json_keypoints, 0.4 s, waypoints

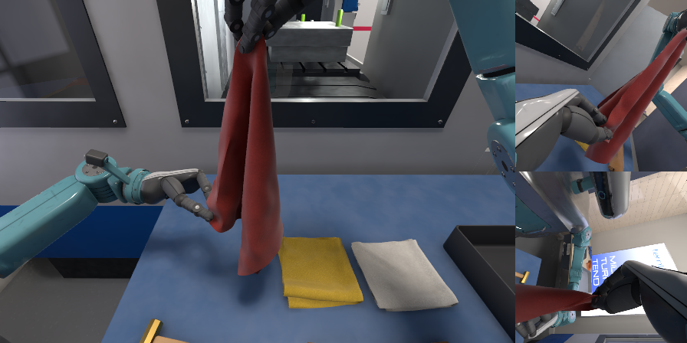R 482 8 438, 25 56 -79, -72 65 24, 0, tips 16 43 125, 22 51 126, 4 49 124. L 488 76 185, -72 -68 -14, -69 72 0, 0, tips 15 -38 126, 22 -51 126, 4 -48 126. Base. Head 0 36. Camera 203 0 468, 81 0 -58, 0 -100 0
{"right": {"points": [451.4, -60.2, 532.5, 488.8, 1.0, 435.8, 474.4, 14.1, 440.6], "thumb": [15.6, 42.9, 124.6], "index": [21.5, 51.1, 125.9], "middle": [3.9, 49.3, 124.3]}, "left": {"points": [574.1, 157.9, 201.8, 481.2, 83.1, 185.0, 495.0, 68.6, 185.1], "thumb": [15.1, -37.5, 125.6], "index": [21.6, -50.6, 125.8], "middle": [4.1, -48.3, 126.4]}, "base": [0.0, 0.0, 0.000], "head": [-0.001, 0.621]}

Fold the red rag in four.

{"right": {"points": [451.4, -60.3, 532.6, 488.7, 1.0, 435.9, 474.4, 14.1, 440.7], "thumb": [18.5, 73.0, 109.5], "index": [18.8, 29.8, 115.8], "middle": [4.8, 41.1, 119.9]}, "left": {"points": [574.2, 158.0, 202.0, 481.4, 83.2, 185.2, 495.2, 68.7, 185.2], "thumb": [19.2, -70.0, 109.5], "index": [18.7, -28.6, 114.8], "middle": [4.9, -37.0, 119.0]}}
